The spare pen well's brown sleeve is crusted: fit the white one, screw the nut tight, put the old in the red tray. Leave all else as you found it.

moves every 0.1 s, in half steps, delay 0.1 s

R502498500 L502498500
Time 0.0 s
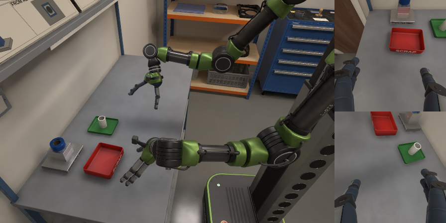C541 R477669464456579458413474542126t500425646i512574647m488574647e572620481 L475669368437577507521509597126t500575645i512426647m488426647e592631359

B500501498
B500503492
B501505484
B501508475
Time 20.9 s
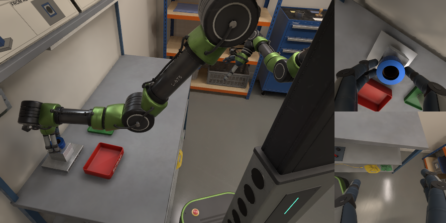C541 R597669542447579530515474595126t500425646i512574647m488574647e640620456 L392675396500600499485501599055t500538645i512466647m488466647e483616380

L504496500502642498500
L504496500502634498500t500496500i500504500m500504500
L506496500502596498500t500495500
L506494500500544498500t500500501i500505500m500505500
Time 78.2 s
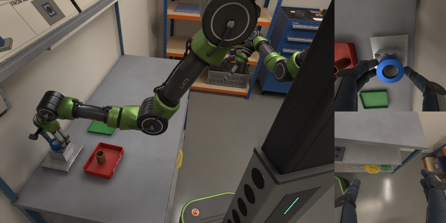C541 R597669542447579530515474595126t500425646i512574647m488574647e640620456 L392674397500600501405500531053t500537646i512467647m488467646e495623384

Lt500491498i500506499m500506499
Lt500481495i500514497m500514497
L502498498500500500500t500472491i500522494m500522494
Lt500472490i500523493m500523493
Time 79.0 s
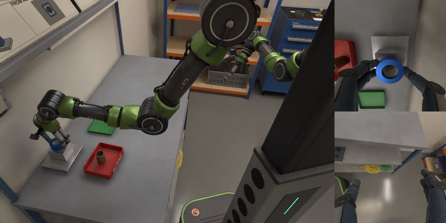C541 R597669542447579530515474595126t500425646i512574647m488574647e640620456 L392674397501600500406501533047t500533644i512469646m488469646e495623384

L502498498502634500500t500474492i500522494m500522494
L502498498502638500500
L502498498502638500500t500475493m500521495
L502498498502638500500
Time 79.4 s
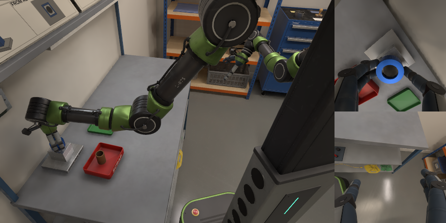C541 R597669542447579530515474595126t500425646i512574647m488574647e640620456 L392674397501600499451501587047t500533644i512469646m488469646e487619381

L502498498504638500500
L502498498502638498500
L502498498502630498500t500481495i500516496m500516496
L502496498502594498500t500493499i500505499m500505499
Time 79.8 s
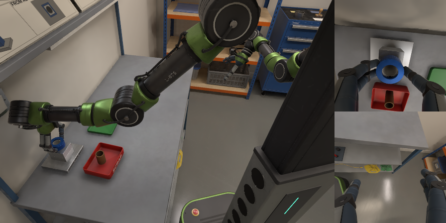C541 R597669542447579530515474595126t500425646i512574647m488574647e640620456 L392674397499600499528501596047t500533644i512469646m488469646e473608380

L502496500502542498500t500501500i500499500m500499500
L502498498500472498500t500501500i500498500m500498500
L502498498500418500500t500502500i500497500m500497500
L504498498500382500500
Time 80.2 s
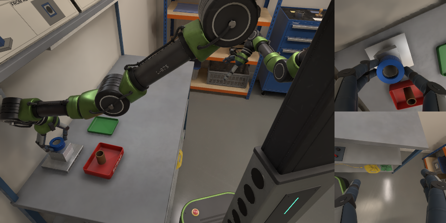C541 R597669542447579530515474595126t500425646i512574647m488574647e640620456 L392674397500600500559500581051t500536645i512468646m488467646e466601381

L506496498500368500500
L506496500500364500500
L504498500500364502500
L504498500500366502500
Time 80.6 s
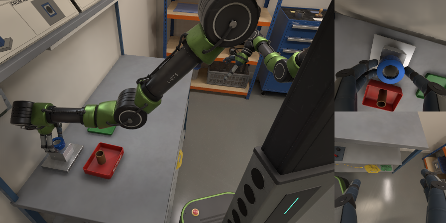C541 R597669542447579530515474595126t500425646i512574647m488574647e640620456 L392674396501600499491501600054t500537645i512466646m488466646e480614380

L504498500500366502500t500499500i500498500m500499500
L504498500500366502500
L502498500500372502500t500496501i500504501m500504501
L502498500500408504500t500495501
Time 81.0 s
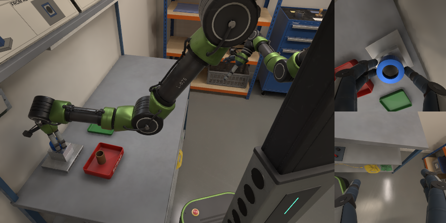C541 R597669542447579530515474595126t500425646i512574647m488574647e640620456 L392674397502600500423501564055t500537645i512465646m488465646e492622382

L502498500500458502500t500501500i500505500m500505500
L502498500500528502500t500495499
L502498498500582500500t500483496i500512497m500513497
L502498498500618500500t500472491i500520494m500520494
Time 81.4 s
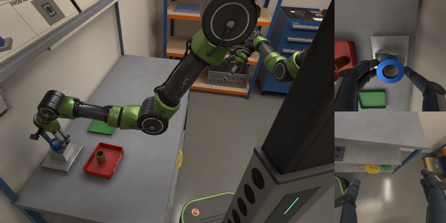C541 R597669542447579530515474595126t500425646i512574647m488574647e640620456 L392674397501600500406501534051t500536645i512468647m488468647e495623384

L502498498502634500500t500469489i500523493m500523493
L502496498502638500500t500470490
L502496498502638500500t500472491m500522494
L500496498502638500500
